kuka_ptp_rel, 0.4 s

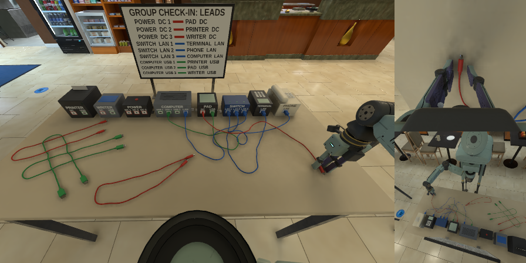R joints 103 105 -94 88 105 -87 168, 518 -477 819, 0 0 -100, 6 100 0, 30. Torso joints 564. Base. Head 0 46. Camera 237 0 1295, 70 0 -72, 0 -100 0

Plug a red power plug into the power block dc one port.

PTP_REL {A1 -0.11, A2 -0.01, A3 -0.02, A4 -0.17, A5 0.05, A6 -0.09, A7 -0.04}
GRIP(0.4)
